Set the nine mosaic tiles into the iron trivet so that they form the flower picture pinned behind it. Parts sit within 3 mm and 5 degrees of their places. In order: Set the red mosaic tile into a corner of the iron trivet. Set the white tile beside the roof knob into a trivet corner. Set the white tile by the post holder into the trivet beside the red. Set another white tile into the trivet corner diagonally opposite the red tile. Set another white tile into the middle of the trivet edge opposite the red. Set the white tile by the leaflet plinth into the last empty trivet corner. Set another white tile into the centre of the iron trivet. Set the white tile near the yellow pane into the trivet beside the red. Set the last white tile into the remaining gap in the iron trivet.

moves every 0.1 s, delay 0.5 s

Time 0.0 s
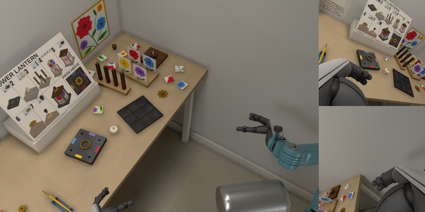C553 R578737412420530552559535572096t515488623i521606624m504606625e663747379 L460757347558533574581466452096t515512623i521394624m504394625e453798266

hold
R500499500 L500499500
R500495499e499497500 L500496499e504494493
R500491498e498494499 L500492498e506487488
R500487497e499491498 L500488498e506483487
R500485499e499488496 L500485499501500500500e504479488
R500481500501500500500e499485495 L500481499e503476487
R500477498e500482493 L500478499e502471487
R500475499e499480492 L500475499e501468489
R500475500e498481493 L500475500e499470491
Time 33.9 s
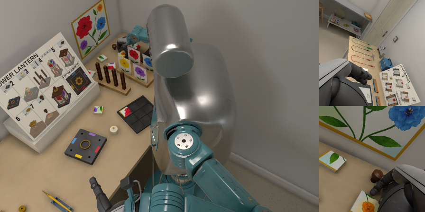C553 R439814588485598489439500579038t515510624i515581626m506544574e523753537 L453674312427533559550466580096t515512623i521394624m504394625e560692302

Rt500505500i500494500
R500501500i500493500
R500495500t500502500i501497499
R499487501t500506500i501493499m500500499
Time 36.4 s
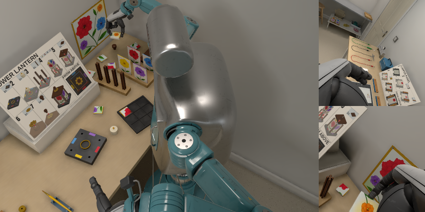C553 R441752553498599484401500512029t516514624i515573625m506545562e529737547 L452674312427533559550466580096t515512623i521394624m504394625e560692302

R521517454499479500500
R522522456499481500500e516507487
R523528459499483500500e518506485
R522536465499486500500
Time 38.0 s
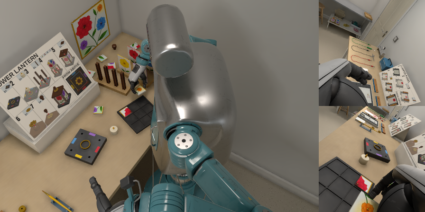C553 R469796500511599487423500436029t516514624i515573625m506545562e552749523 L452674312427533559550466580096t515512623i521394624m504394625e560692302

hold
R501505498
R502511495
R502517492
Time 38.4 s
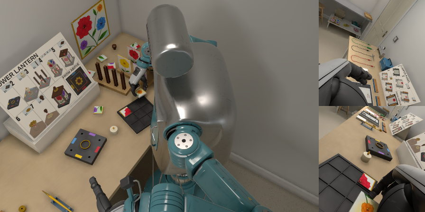C553 R470798500511599487423500436029t516514624i515573625m506545562e552749523 L452674312427533559550466580096t515512623i521394624m504394625e560692302

R503520492
R502519494
R501516496
R501512498
R500507500
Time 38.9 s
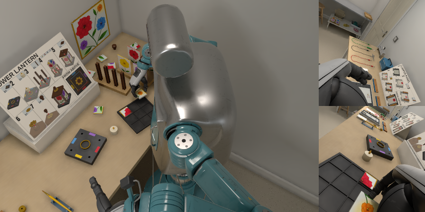C553 R470802498511599487423500436029t516514624i515573625m506545562e552751521 L452674312427533559550466580096t515512623i521394624m504394625e560692302

R500503500
R500501500
R500501500
hold
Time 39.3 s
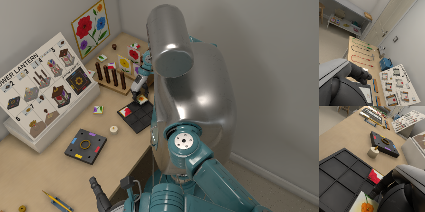C553 R471809496511599487423500436029t516514624i515573625m506545562e553752518 L452674312427533559550466580096t515512623i521394624m504394625e560692302

hold
hold
Rt500504500i501496500
Rt500499500i500499500
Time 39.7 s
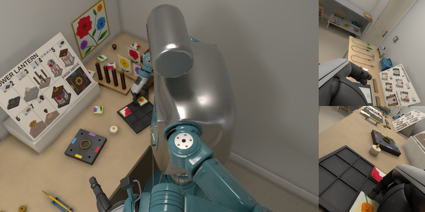C553 R471811496511599487423500436029t516514624i515573625m506545562e552752518 L452674312427533559550466580096t515512623i521394624m504394625e560692302

Ri500501500
Rt500498500i500501500
Rt500498500i500502500
Rt500497500i500503500
Rt500495500i500509500m500499504
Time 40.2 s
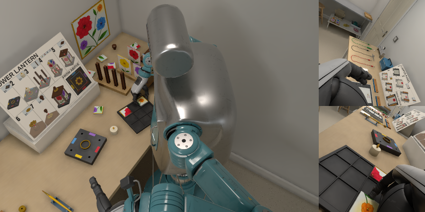C553 R471811496511599487423500436031t516513625i515573626m506545562e552752518 L452674312427533559550466580096t515512623i521394624m504394625e560692302

Rt500498500m500499506
Rt499500500m500500506
Rt500501500m500500506
Rt500501500m500500506
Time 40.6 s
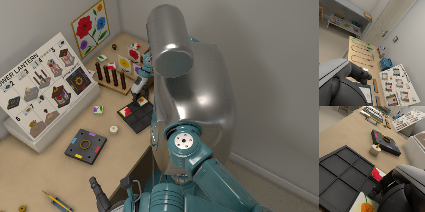C553 R471811496511599487423500436035t515511625i515576626m506545562e552752518 L452674312427533559550466580096t515512623i521394624m504394625e560692302

hold
Rm500500503
hold
hold
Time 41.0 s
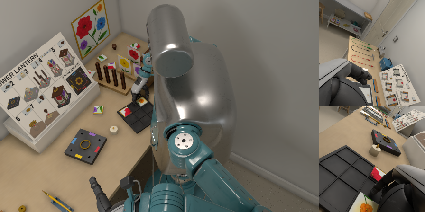C553 R471811496511599487423500436039t515509625i515583626m506544570e552752518 L452674312427533559550466580096t515512623i521394624m504394625e560692302

R499493500t500499500i500501500e500500500
R498484501e499499503
R496474503e498496508
R494465505e495494513
R489456507500499500500e489494519
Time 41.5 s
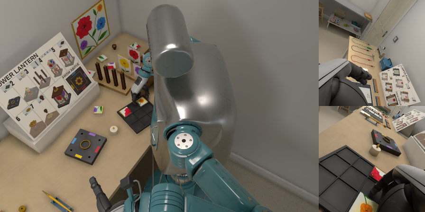C553 R471810496511599487423500436039t515510625i515583626m506544574e552752518 L452674312427533559550466580096t515512623i521394624m504394625e560692302

R483451511e480495526
R476452516501498501500
R470456520502496502500
R464463525503495502500
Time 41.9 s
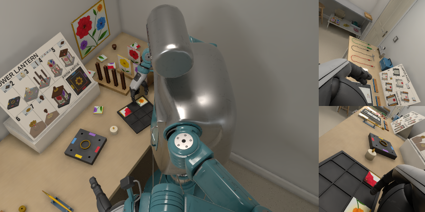C553 R469800497511599487423500436040t515509624i515584626m506544574e552751521 L452674312427533559550466580096t515512623i521394624m504394625e560692302

R460470529504494503500
R457477530504493504500
R455483531504493505500
R454488533505492506500
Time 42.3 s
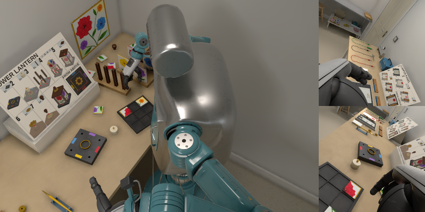C553 R459780504509599489426500433040t515509624i515584626m506544574e540748534 L452674312427533559550466580096t515512623i521394624m504394625e560692302

R454491534505491506500
R455494534505491506500
R455497533505491507500
R456500532505491508500
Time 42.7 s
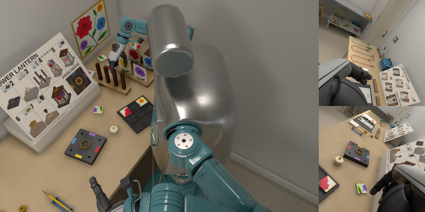C553 R441769517505600496433500426040t515509624i515584626m506544574e520741547 L452674312427533559550466580096t515512623i521394624m504394625e560692302

R458502532505490508500
R458508533505489509500
R458514532505489510500
R468529523505489509500
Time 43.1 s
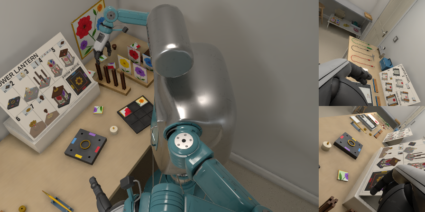C553 R421766532496600503444500417040t515509624i515584626m506544574e503730553 L452674312427533559550466580096t515512623i521394624m504394625e560692302

R482544512504491507500
R496548503503494505500
R505543497
R507532495501499501500
